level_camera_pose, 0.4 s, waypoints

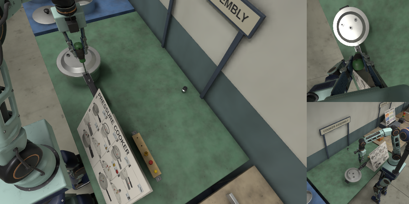R -244 601 576, 0 100 -1, 89 1 45, 30. Base. Camera 1767, 9 86 50, 99 -10 0
R439650394500600499589501545030 B500500500

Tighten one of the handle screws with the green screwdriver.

R439650394500600500595500470021
